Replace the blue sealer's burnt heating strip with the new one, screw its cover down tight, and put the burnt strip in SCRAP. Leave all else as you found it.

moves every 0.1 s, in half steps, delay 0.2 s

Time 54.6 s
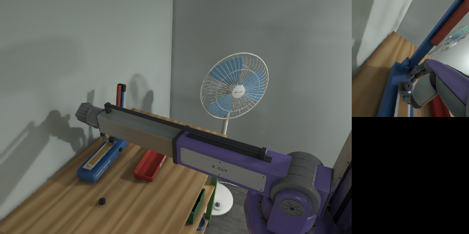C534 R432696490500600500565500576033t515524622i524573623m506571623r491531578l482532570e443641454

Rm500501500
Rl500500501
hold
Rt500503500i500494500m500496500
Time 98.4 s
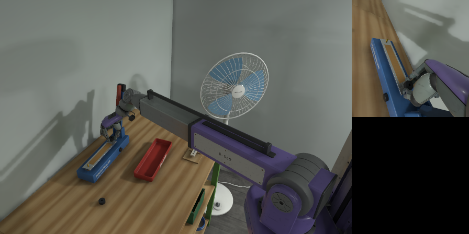C534 R432695490500600500403500475017t515531621i524563623m506564623r492529565l483531557e480641482

Rt501514495
hold
R503492500
R503480500
R504474489500502500500
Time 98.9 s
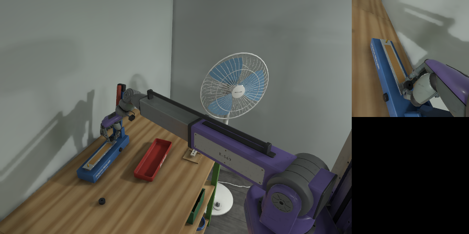C534 R432695490500600500403500476017t515531622i524563623m506564623r492529564l483531556e480641483

R509474472500508500500
R514480445500516500500
R520488414500524500500
R526498392500528500500t501516494i498491498m499491496
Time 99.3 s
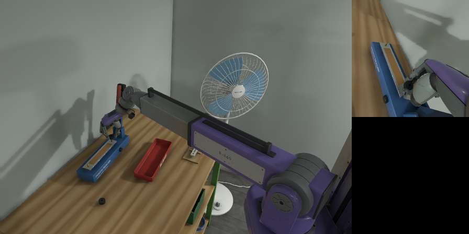C534 R432690488500600500403500478017t515531622i524562623m506564623r492529564l483531556e481637480

R528506385500530500500t502519493i498490498m499490496
R528512385500530500500t502521492i498489497m500489495
R527518388500530500500
R527530391500532500500
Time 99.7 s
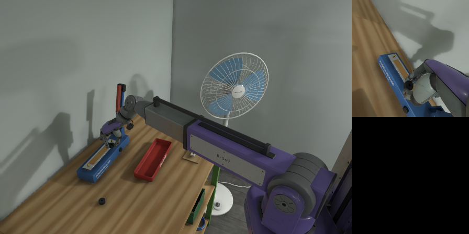C534 R437689469500600500400500496017t515531622i524562623m506564622r492529564l483531556e488636457

R527544396500532500500
R522556410500528500500
R517566432500526500500
R512566457498520501500
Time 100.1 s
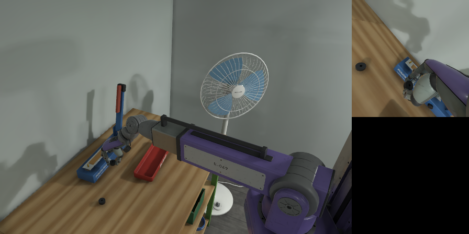C534 R442695447500600500402500519017t515531622i524562623m507563622r492529564l483531556e495641431

R506556479498516501500
R504542492
R502532499499504498500t502515495i499493498m499493497
R503522500
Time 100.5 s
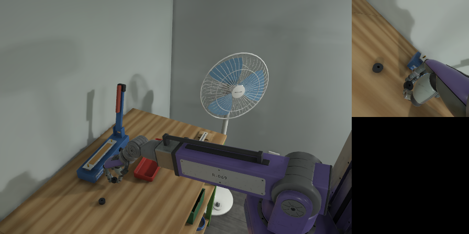C534 R444708437500600500406500533017t515531622i524562623m507563622r492529564l483531556e498651419

hold
hold
Ri498492498m499491497
R501502502m500492497
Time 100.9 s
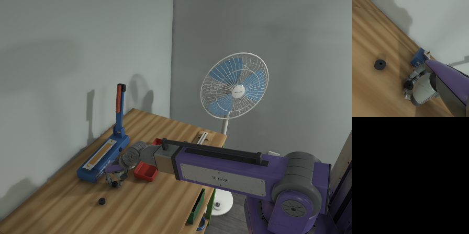C534 R444712436500600499406501535017t515531622i524562623m506564622r492529564l483531556e497654418

R501502502501500502500t501511497i499494499m500494498
Rt500504499i500498500m500498500
R503500500t499500500i501500500m500501500r500499500
Rt500499500i500501500r500500501
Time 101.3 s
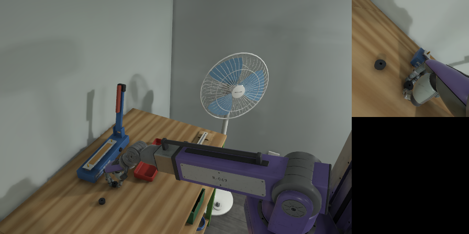C534 R444712436500600500406500535018t515531622i524563623m506564622r492529564l483531556e497654418

Rm500501500r500501500
Rt500499500i500501500m500501500r500500499
Rt500497500i500503500m500503500r500500499
Rt500493500i500508500m500507500r499500503l500500502
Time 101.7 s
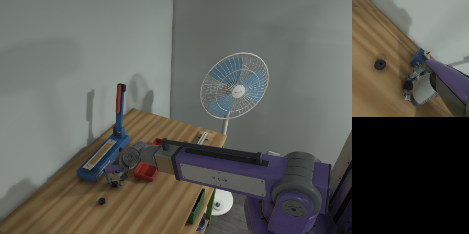C534 R444712436500600500406500535021t515529622i524564623m506565623r493528565l483531556e498654418

Rt500490500i500511500m500510500r499501506l499500508
Rt500489500i499512499m500512500l499500506
Rt500491500i499510499m500509500r499502509l500501509
Rt500495500l500501505
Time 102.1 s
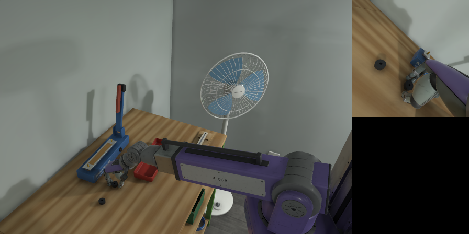C534 R444712436500600500406500535034t515523622i524571624m506572623r492529567l483531559e498654418

Rr500502506l500501505
Rr500501503
Rl500501504
hold
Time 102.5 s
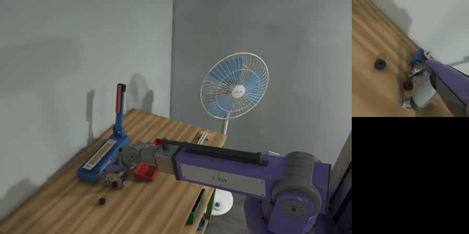C534 R444712436500600500406500535051t515514622i524581623m506581623r491531577l482531567e498654418

R501496502
R501480502
R500462503
R496438511
R489422524
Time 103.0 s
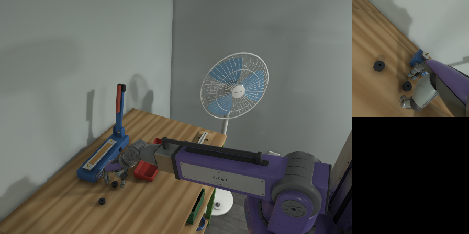C534 R444709436500600500406500535052t515514622i524581623m506581623r491531578l482532570e498653418

R475424546
R462438564
R455458578
R450472584
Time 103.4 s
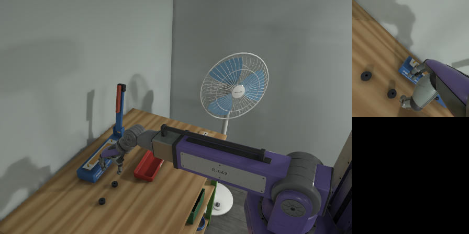C534 R440695443500600500406500535052t515514622i524581623m506581623r491531578l482532570e495642422

R450484584
R455494581
R462502567
R470508552
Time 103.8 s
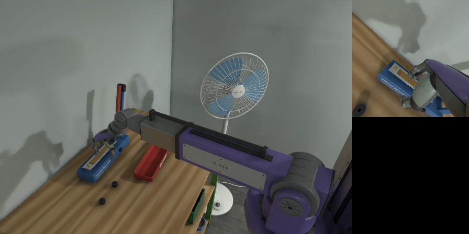C534 R430689459500600500406500535052t515514622i524581623m506581623r491531578l482532570e484636437

R481512534
R492516519
R499512508
hold
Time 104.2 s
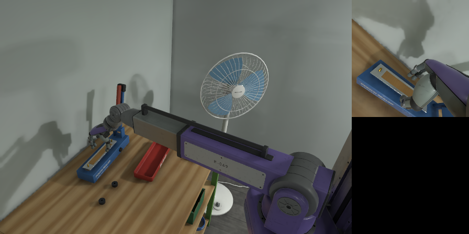C534 R424691469500600500406500535052t515514622i524581623m506581623r491531578l482532570e477637448

hold
hold
R500510500
R500520500
R500530500
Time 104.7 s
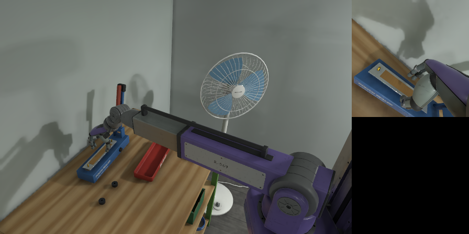C534 R424692469500600500406500535052t515514622i524581623m506581623r491531578l482532570e476638448

R500532500
R500526500
R503516500
R503508500
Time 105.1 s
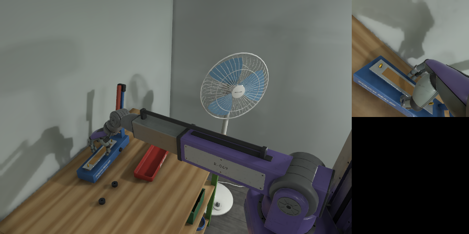C534 R423698469500600500406500535052t515514622i524581623m506581623r491531578l482532570e476643448

hold
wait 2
Rt500503500i500496500m500497500
Rt500507500i500492500m500493500
Rt500510500i500490500m500490500
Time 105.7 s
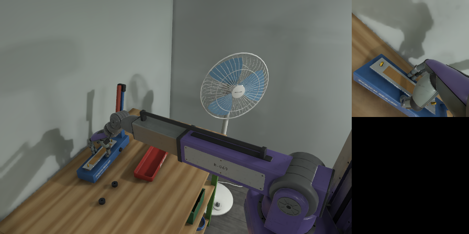C534 R423700469500600500406500535052t515514622i524581623m506581623r491531578l482532570e476645449

Rt500509500m500490500
Rt500498500i500496500m500495500
Rt500500499m500498499
Rt501513496i499492499m500493497r500499496l501500497
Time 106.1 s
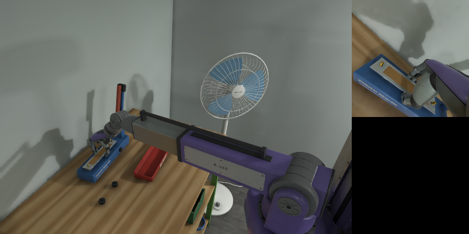C534 R423700469500600500406500535037t515521622i524573623m506573623r491531578l482532570e476644449

Rt503526492i499488498m499489496l502499496
Rt503528491i499487497m499488496r500499496
R500496500t503530490i498483496m499484495r500499496l502499496
R500492500t503529490r500499496l501499496
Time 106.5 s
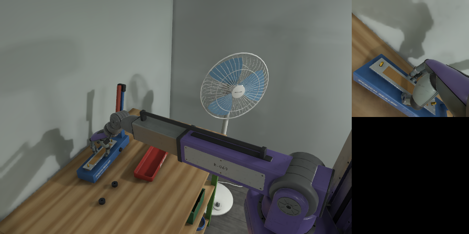C534 R423700469500600500406500535035t515521621i524571623m506571622r492531576l482532568e476645449

R501488502r500499496l501499496
R503484500r500499496l501499496
R503482500r500499496l501500497
R503482500
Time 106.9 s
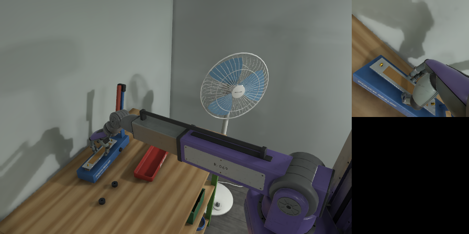C534 R423698469500600500406500535034t515521622i523570623m506570623r492530572l483530563e475643449

R503482500r500499496l500500498
R503482500
R502484499r500500496l500501499
R500490500
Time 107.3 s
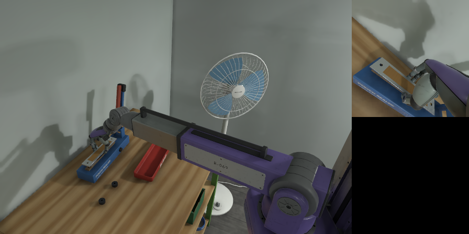C534 R423695469500600500406500535034t515521622i523570623m506570623r492529569l484530559e476640449

hold
R503500500t502530490r500500497l500500499
hold
hold
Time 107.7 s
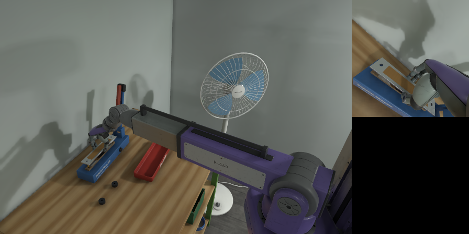C534 R423692469500600500406500535034t515521622i523570623m506570623r492529566l483531557e475638448

R507488489
R513478474
R523480446
R531490424
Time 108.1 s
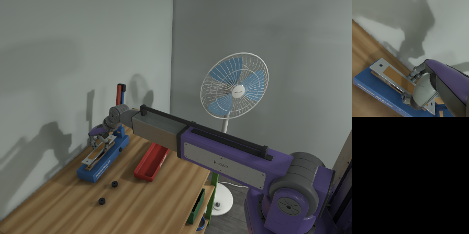C534 R423692469500600500406500535034t514521622i523570623m506570623r492528564l483531556e476638448

R537500406
R539506402
R540514400
R538522405500498500500
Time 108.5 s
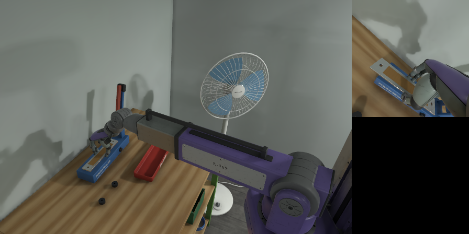C534 R429689455500600500406499535034t514521622i523570623m506570623r492528564l483531556e482636435

R537536409
R534548418
R525556439
R517558461
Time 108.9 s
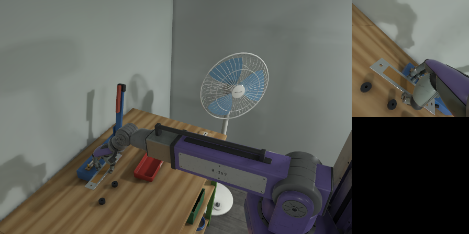C534 R436694435499600501406499535034t514521622i523570623m506570623r492528564l483531556e491639417

R508552481499500498500
R505542493
R502532499
R503524500
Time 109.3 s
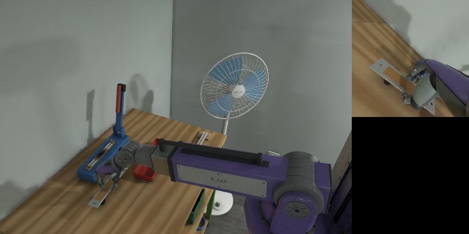C534 R440705426500600501406500535034t514521622i523570623m506570623r492528564l483531556e495648409

R503514500
hold
hold
Rt502523493i499488498m500488496
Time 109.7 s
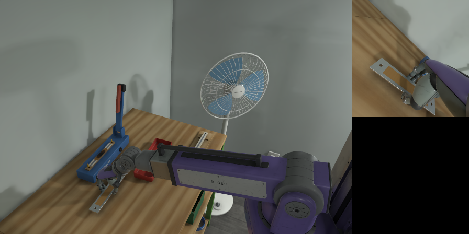C534 R440710426500600501406500535034t514521622i523570623m506570623r492528564l483531556e494652409

Rt501508498i500496499m500496499
R501500502t500499500i500501500m500501500r500500499
Rr500499500
Ri500501500m500501500r499500500
R503500500t500500499i500501500m500501500r500501500
Rt500498500i500503500m500503500r500501500
Rt500495500i500506500m500507500r500500503l500500503
Rt500494500i500508500m500508500r500501507l500500508
Rt501497500r500501505l500500506
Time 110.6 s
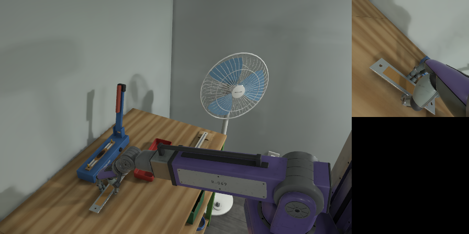C534 R440710426500600501406500535041t514518622i523574623m506574623r492529565l483531556e494652409

Rr500501503l500501509
Rr499501503
hold
Rr499501503l500502504
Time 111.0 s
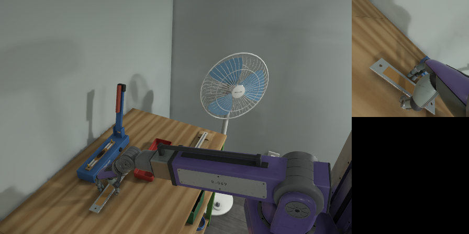C534 R440710426500600501406500535052t515514622i523581623m506581623r492530572l483531565e494652409

Rr500501503l500501502
R501500502r500501503l500501502
R501496502l500501502
R501478502
R501458504
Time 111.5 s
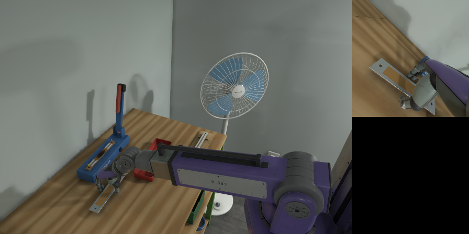C534 R440710426500600501406500535052t515514622i523581623m506581623r491531577l482532569e494652409

R493440523
R487434547
R477440573
R471454588
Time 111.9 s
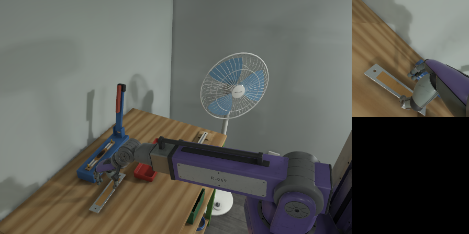C534 R439700428500600501406500535052t515514622i523581623m506581623r491532578l481533570e494646411

R466470597
R465482600
R467490599
R469494595500502500500
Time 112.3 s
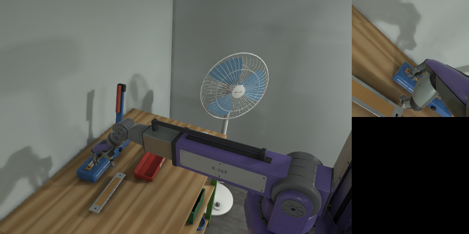C534 R432692446500600500406500534052t515514622i523581623m506581623r491532578l481533570e487638425

R473498581
R478500564
R485500545
R491498530
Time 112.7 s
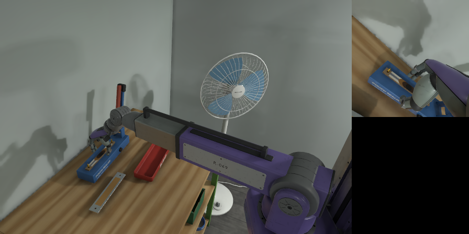C534 R426691464501600500406501535052t515514622i523581623m506581623r491532578l481533570e479637442

hold
R501500504
hold
hold
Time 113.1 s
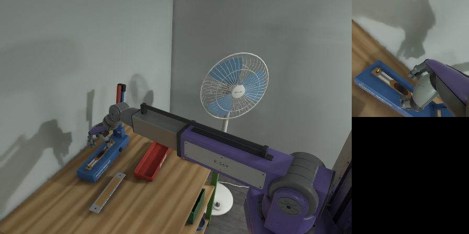C534 R424690469501600500406501535052t515514622i523581623m506581623r491532578l481533570e476636448

Ri500501500m500499500
Rt500495501i499507500m499491498
Rt500486501i496515498m499477489
Rt500480500i494519496m499465478
Rt500481499i494516496m501466469
Ri496509497m501479476
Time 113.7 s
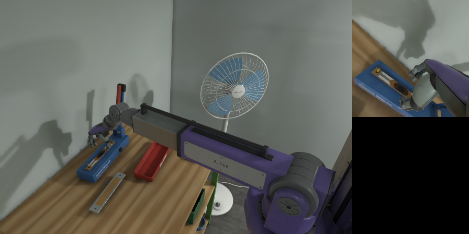C534 R424690469501600500406500535056t515509623i522588623m505571620r491532578l481533570e476637448

Rm501491486
Rm500497494
hold
R503502500t500505500i500497501m500499498
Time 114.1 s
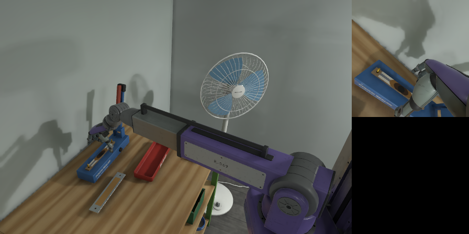C534 R424690469500600500406500535065t515490622i516603618m506538590r491532578l481533570e476637448

R503506500t500508500i500494502
R503510500t500511500i499491503
R501512502t500510500i499490503
R501512502t500510494i499490498
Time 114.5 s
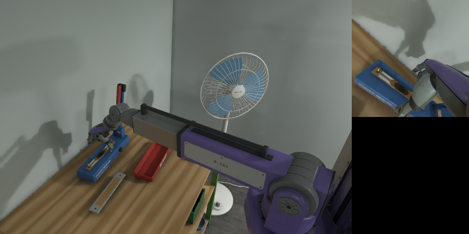C534 R424691469500600500406500535057t515496622i516599620m506536587r491532578l481533570e476637448

R503512500t500511488i500492495
R503512500t500510487i500492489
R503510500t501509490i501491486
R503510500t501509494i501490489
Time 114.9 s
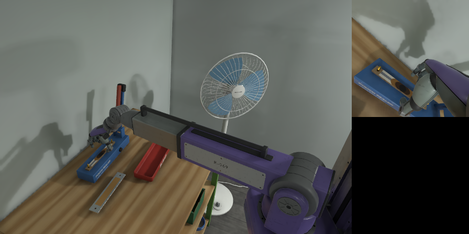C534 R424693469500600500406500535036t515510614i515587618m506536587r491532578l481533570e476639448

R503510500t501509496i502490494
R502512499t501509497i502490498
R502510499t500505498i500496498m500500499r500499499l501500500
R503508500t500500499i500499499m500501500r500499500l501500501
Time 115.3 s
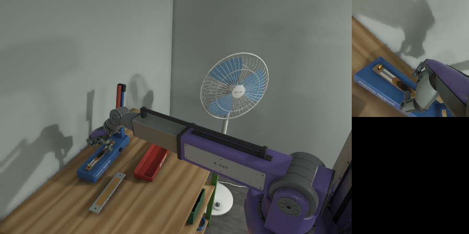C534 R424696469501600500406500535020t517521606i517575606m506536587r491532578l481533570e476641448

Rt500501500i500498500
Rt500502499i500496499m501500500r500500499
Rt501509497i502490496m500498496r500499496l501499497
Rt500501500i500499500m500500501r500500499l500500501
